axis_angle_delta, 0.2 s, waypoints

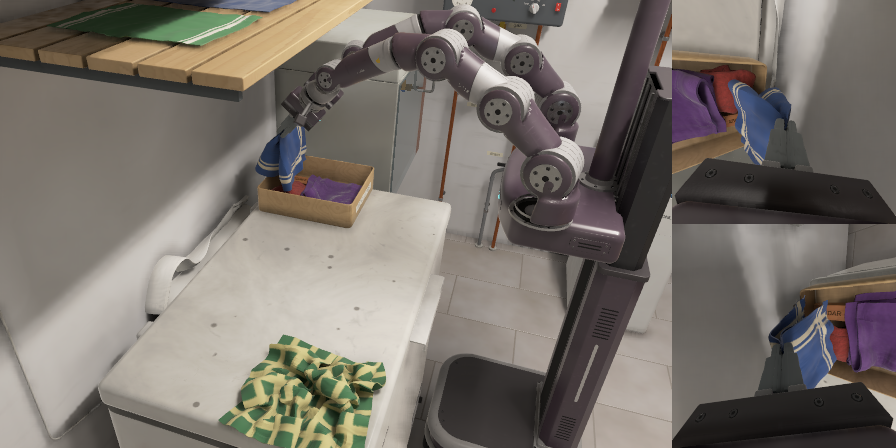R 715 -68 229, 63 12 -77, -77 -2 -63, 4. L 712 57 230, 64 -13 -76, 77 1 64, 3. Base. Camera 147 1277 812, 27 -79 -54, -94 -34 2

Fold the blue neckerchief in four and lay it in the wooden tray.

right position: -0.6 -0.1 -1.2; rotation: 0.12 0.96 -0.24 1.2; gripper: 0.1
left position: -0.5 -0.2 -1.2; rotation: 0.15 0.98 0.14 1.7; gripper: 0.5
base: 0.0 0.0 0.0
